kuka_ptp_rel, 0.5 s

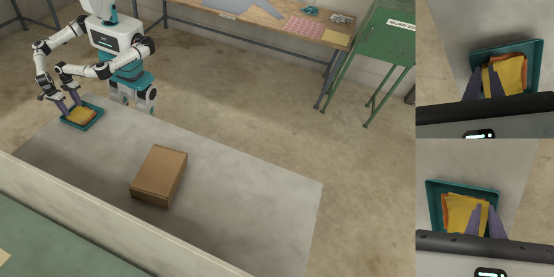R joints 72 29 -82 80 -95 80 48, 507 -100 48, -6 21 -98, 2 -98 -21, 18. L joints 81 -16 -101 67 -99 91 -94, 399 -102 48, 6 21 -98, -2 98 21, 18. Torso joints 403. Base. Camera 1283 1187 1327, -61 -24 -75, -44 90 7

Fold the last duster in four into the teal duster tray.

R: PTP_REL {A1 1.34, A2 -0.38, A3 -0.23, A4 0.45, A5 -0.12, A6 1.83, A7 1.11}
L: PTP_REL {A1 0.96, A2 1.24, A3 1.03, A4 2.39, A5 0.14, A6 -0.32, A7 0.93}
